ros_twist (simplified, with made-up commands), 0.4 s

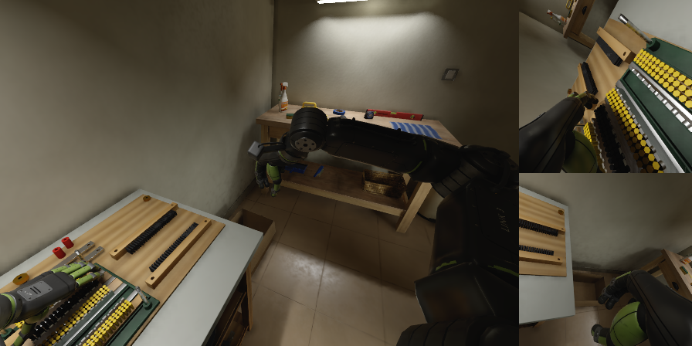R 467 -284 262, -1 0 -100, 100 0 -1, 30, tips 15 24 124, 24 69 125, 6 69 125, -10 40 66, -21 39 59. L 531 244 66, 29 21 -93, -59 81 0, 96, tips 15 33 109, 21 -127 110, 4 -128 111, -13 -128 107, -30 -123 87. Base. Camera 100 -45 591, 73 -42 -54, -50 -87 0

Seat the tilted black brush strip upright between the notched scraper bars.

right_twist: {linear: {x: 0.000, y: 0.000, z: 0.000}, angular: {x: 0.00, y: 0.00, z: 0.00}}
right_gripper: {position: 0.030}
right_thumb: {thumb_x: 0.000, thumb_y: 0.000, thumb_z: 0.000}
right_index: {index_x: 0.000, index_y: 0.000, index_z: 0.000}
right_middle: {middle_x: 0.000, middle_y: 0.000, middle_z: 0.000}
right_ring: {ring_x: 0.000, ring_y: 0.000, ring_z: 0.000}
right_little: {little_x: 0.000, little_y: 0.000, little_z: 0.000}
left_twist: {linear: {x: 0.008, y: 0.006, z: -0.024}, angular: {x: 0.00, y: 0.00, z: 0.00}}
left_gripper: {position: 0.096}
left_thumb: {thumb_x: 0.000, thumb_y: 0.000, thumb_z: 0.000}
left_index: {index_x: 0.000, index_y: 0.000, index_z: 0.000}
left_middle: {middle_x: 0.000, middle_y: 0.000, middle_z: 0.000}
left_ring: {ring_x: 0.000, ring_y: 0.000, ring_z: 0.000}
left_little: {little_x: 0.000, little_y: 0.000, little_z: 0.000}
cmd_vel: {linear: {x: 0.000, y: 0.000}, angular: {z: 0.000}}
